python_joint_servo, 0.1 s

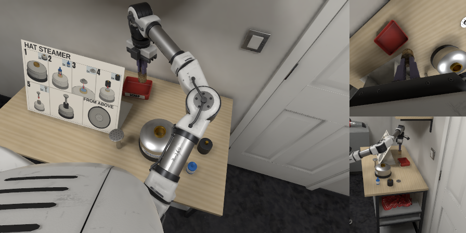R joints 10 113 -86 73 -68 101 -107, 744 282 1012, -1 -1 -100, -14 -99 1, 10. Torso joints 530. Base. Camera 223 -55 1548, 57 17 -81, 44 -89 12
arm.servo_j([0.175, 1.980, -1.498, 1.267, -1.190, 1.767, -1.861])
arm.gripper.move(0.010)
torso.move(0.530)
base.move(0.000, 0.000, 0.000)

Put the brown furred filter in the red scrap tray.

arm.servo_j([0.013, 1.946, -1.568, 1.034, -1.245, 1.766, -1.891])
arm.gripper.move(0.000)
